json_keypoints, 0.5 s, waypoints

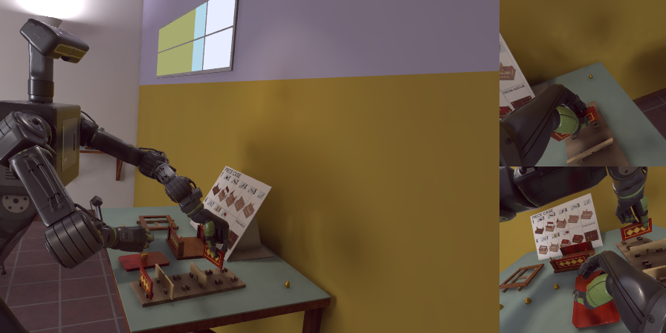R 305 21 79, 9 84 -53, 99 -1 15, 30, tips 15 25 124, 24 70 126, 6 70 126, -10 40 66, -22 39 60. L 549 -135 101, 11 -35 -93, -95 -30 0, 2, tips 15 -39 125, 20 -58 126, 3 -55 126, -10 -41 66, -22 -39 60. Base. Camera 389 -1193 535, 21 97 -15, 98 -20 10
{"right": {"points": [293.7, -80.2, 143.2, 280.1, 21.1, 75.4, 329.6, 20.4, 83.0], "thumb": [15.3, 24.6, 124.5], "index": [23.6, 69.7, 125.9], "middle": [6.3, 69.5, 125.6], "ring": [-9.8, 40.3, 66.3], "little": [-21.6, 39.2, 59.7]}, "left": {"points": [534.9, -92.2, 212.8, 538.1, -138.0, 101.4, 559.2, -131.4, 101.4], "thumb": [14.9, -39.2, 124.6], "index": [20.4, -57.7, 125.9], "middle": [3.2, -54.9, 125.7], "ring": [-9.6, -40.6, 65.6], "little": [-21.6, -38.8, 59.6]}, "base": [0.0, 0.0, 0.000]}

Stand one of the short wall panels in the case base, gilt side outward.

{"right": {"points": [294.0, -79.4, 143.2, 280.3, 21.7, 75.3, 329.9, 21.1, 83.0], "thumb": [15.4, 24.4, 124.5], "index": [24.0, 69.5, 125.7], "middle": [6.2, 69.9, 125.4], "ring": [-9.9, 40.1, 65.7], "little": [-21.4, 39.3, 59.7]}, "left": {"points": [529.5, -4.3, 245.1, 514.5, -47.3, 133.6, 534.3, -49.8, 133.7], "thumb": [13.6, -44.9, 123.4], "index": [21.0, -49.1, 124.5], "middle": [4.8, -51.1, 124.2], "ring": [-9.7, -40.6, 65.7], "little": [-21.5, -38.7, 59.6]}, "base": [0.0, 0.1, 0.000]}
